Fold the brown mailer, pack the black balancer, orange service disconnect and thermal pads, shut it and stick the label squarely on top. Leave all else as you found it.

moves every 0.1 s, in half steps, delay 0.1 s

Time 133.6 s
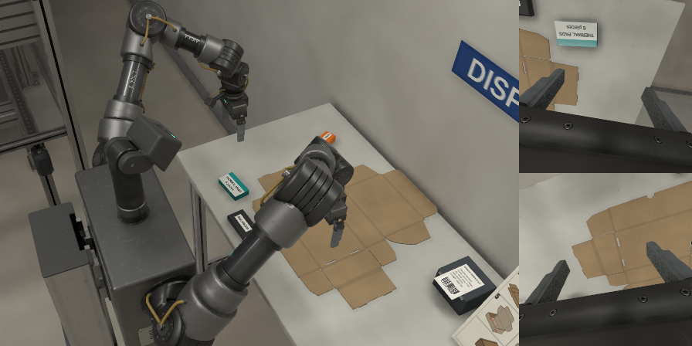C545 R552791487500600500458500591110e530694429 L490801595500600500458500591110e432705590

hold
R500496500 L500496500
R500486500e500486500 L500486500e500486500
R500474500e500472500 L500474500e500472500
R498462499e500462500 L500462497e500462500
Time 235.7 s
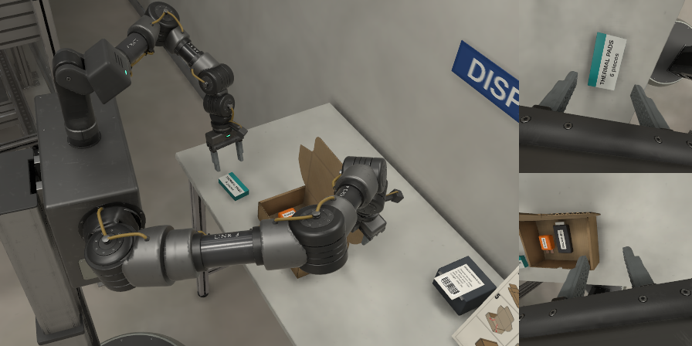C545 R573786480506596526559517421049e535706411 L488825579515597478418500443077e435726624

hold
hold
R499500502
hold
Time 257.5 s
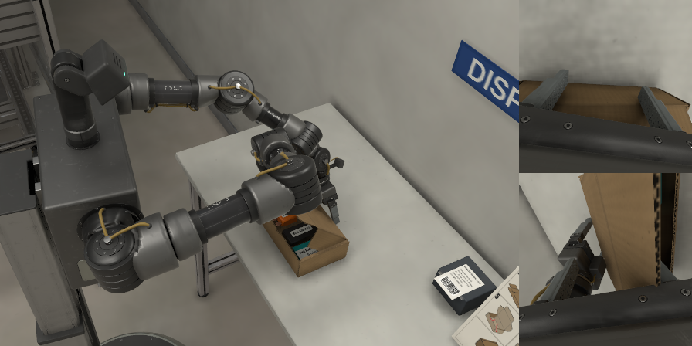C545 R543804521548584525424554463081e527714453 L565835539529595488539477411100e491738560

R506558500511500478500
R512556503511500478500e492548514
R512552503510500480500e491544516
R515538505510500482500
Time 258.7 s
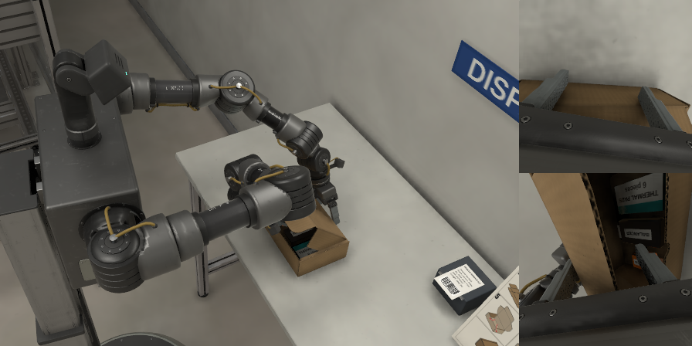C545 R537809517567565535441576472081e525726458 L565835538529595487538476411100e491738561

R434448468489502517496e463384535 L499500502
R455452474484502525500e482402499
R479456486483502528496
R499460496485502531500
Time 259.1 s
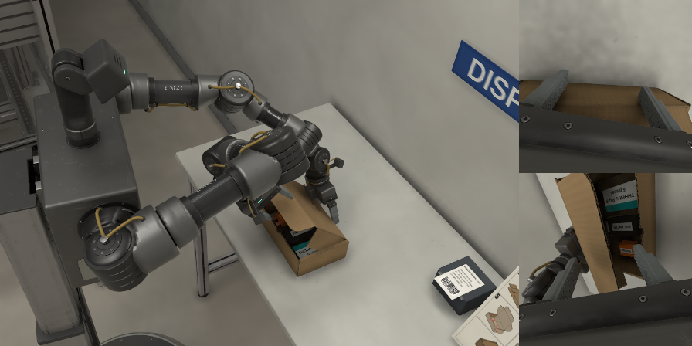C545 R525798512558576529432565466072e519705464 L565835539528595487538476411100e491738560

R513462504485500531500
R533454516489500522500
R543450523494500513500
R528466517
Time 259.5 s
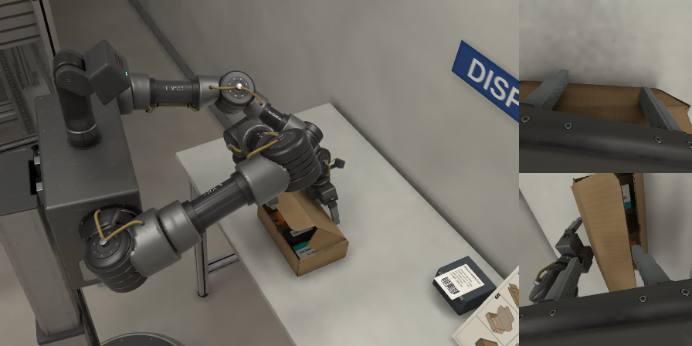C545 R530789514543588522421548462072e523697454 L565835538528595487538477410100e491738560

R508488507500500500497
hold
hold
R500500500
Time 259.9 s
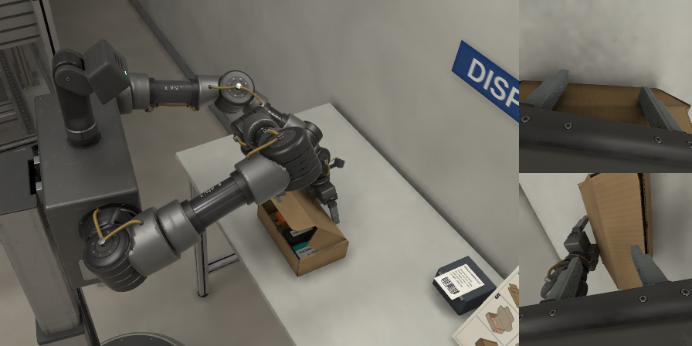C545 R532786515542588521421547461069e523695452 L565835539528595487538477411100e491738560

hold
hold
R505526504500498500500 L498500501500498500500
R509550505 L497500503
R500554500e505534512
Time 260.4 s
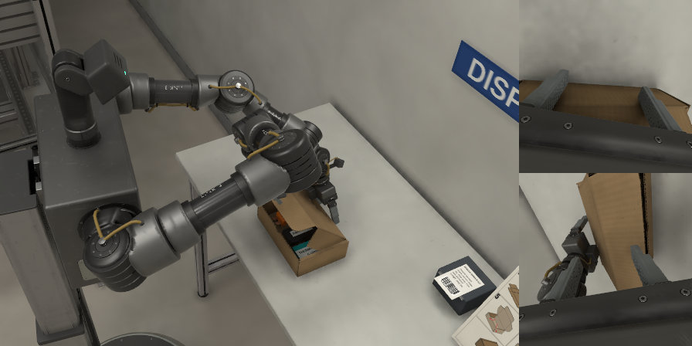C545 R533790516542588521421547461069e523697452 L565835539529595487539477411100e491738561

R487550494 L499502502
R481550492
R483556493
R492554498
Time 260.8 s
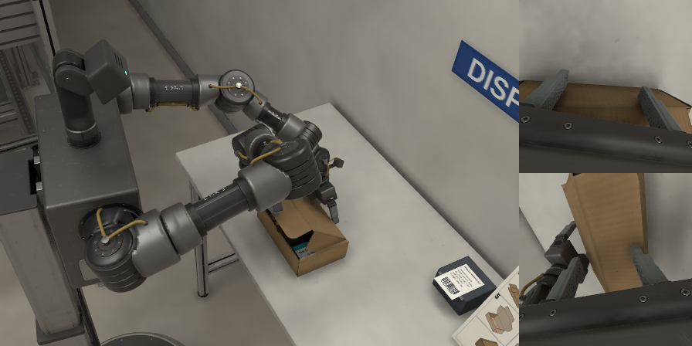C545 R531801515542588521421547461069e524704455 L565835539529595488539477411100e491738561

R501552502
R511544505
R518534510
R522528511500500500500
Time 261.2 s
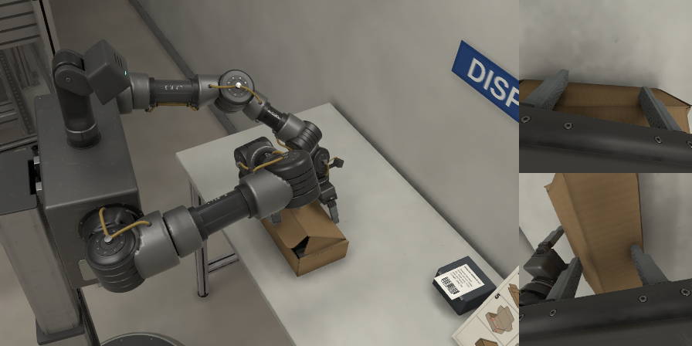C545 R532811515542588521421547460069e525713456 L565835539529595488539477411100e491738561

R522524511
R522518511e499512502
R521516508501500498495e499510504
R513518506e498514506
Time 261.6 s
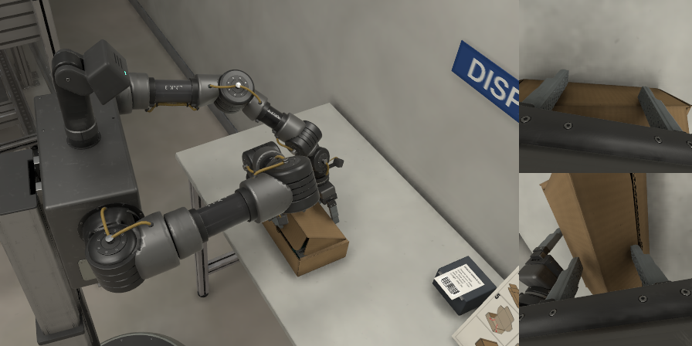C545 R536816518541589521421546460069e525718457 L565835539529595488539477411100e491738561

R504522501e498516506
R498526499
R496528499499500502509
R493518496494500515500
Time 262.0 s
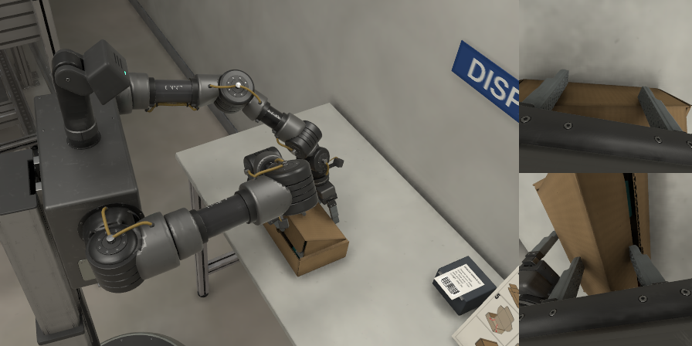C545 R536821518541588521421547460065e525721457 L565835539529595488539477411100e491738561

R488506492486500527518
R486500492484500533500
R483498493485500531500
R486508492490500520500
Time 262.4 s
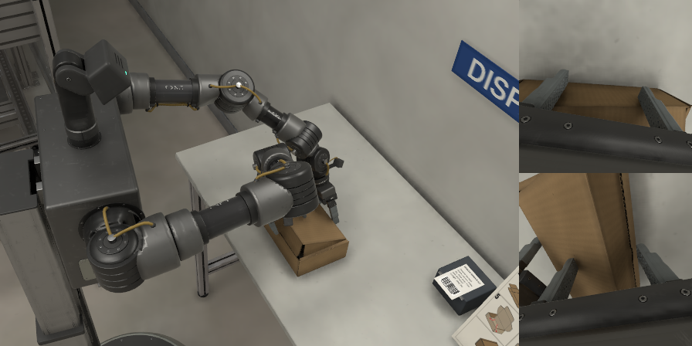C545 R534822516524596513414527457084e526722457 L565835539528595487539476411100e491738561

R487520494
R491526495
R491528495499500502503
R493530496
